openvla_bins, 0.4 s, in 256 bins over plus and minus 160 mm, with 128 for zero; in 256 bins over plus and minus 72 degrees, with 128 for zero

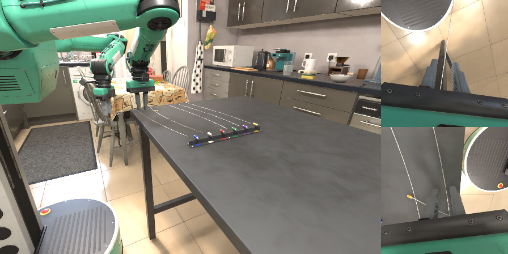R -215 -86 862, -2 93 36, -79 21 -58, 20. L -404 -73 941, -2 93 36, 9 -36 93, 26. Camera 1124, 2 -93 -37

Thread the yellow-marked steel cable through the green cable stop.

127 131 128 128 128 128 47 129 131 129 129 128 128 60
